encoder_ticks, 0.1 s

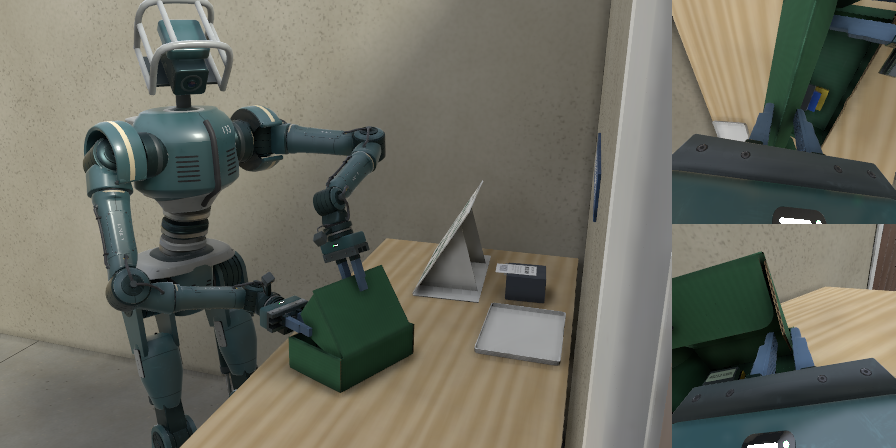R joints 31 15 -81 86 -56 -73 101, 511 -13 116, 100 0 -7, 0 -100 0, 21. L joints 89 33 -107 102 61 -68 -10, 522 119 182, 41 1 -91, -91 -2 -41, 29. Torso joints 490. Base. Camera 1525 -946 768, -68 68 -28, 71 71 -1
2397,2216,1121,3031,1407,1223,3193,21,3066,2421,836,3214,2738,1277,1938,29,490,0,0,2048

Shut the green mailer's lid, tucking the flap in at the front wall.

2393,2218,1120,3038,1405,1219,3190,24,3064,2419,835,3209,2737,1279,1937,28,490,0,0,2048
